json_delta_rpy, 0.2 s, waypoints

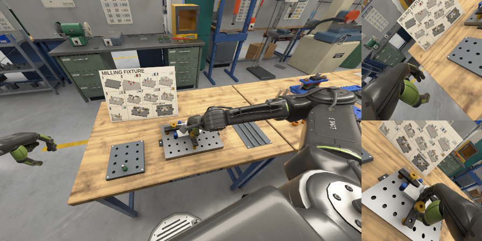R 417 -231 89, 1 0 -100, 100 -5 1, 24, tips 16 27 124, 25 66 126, 6 67 125, -10 42 56, -22 42 51. L 490 333 160, -1 0 -100, -90 43 1, 39, tips 15 -20 124, 24 -74 125, 6 -74 125, -10 -40 66, -21 -39 59. Base. Head -23 46. Camera 98 -30 570, 64 -27 -72, -39 -92 0

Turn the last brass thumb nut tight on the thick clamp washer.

{"right": {"position": {"x": -1.9, "y": -1.3, "z": 0.1}, "rotation": {"roll": -0.1, "pitch": 0.0, "yaw": -25.0}, "grip": 0.10, "thumb": {"thumb_x": 0.5, "thumb_y": 9.9, "thumb_z": -2.2}, "index": {"index_x": -1.9, "index_y": -8.7, "index_z": -2.6}, "middle": {"middle_x": -0.6, "middle_y": -10.0, "middle_z": -3.9}, "ring": {"ring_x": -0.2, "ring_y": 0.2, "ring_z": -0.2}, "little": {"little_x": 0.4, "little_y": 0.0, "little_z": -0.2}}, "left": {"position": {"x": -0.4, "y": -0.2, "z": 0.4}, "thumb": {"thumb_x": -0.1, "thumb_y": -0.1, "thumb_z": 0.0}, "middle": {"middle_x": -0.7, "middle_y": -0.5, "middle_z": -0.2}, "ring": {"ring_x": 0.0, "ring_y": 0.0, "ring_z": 0.1}, "little": {"little_x": 0.4, "little_y": 0.1, "little_z": -0.4}}}
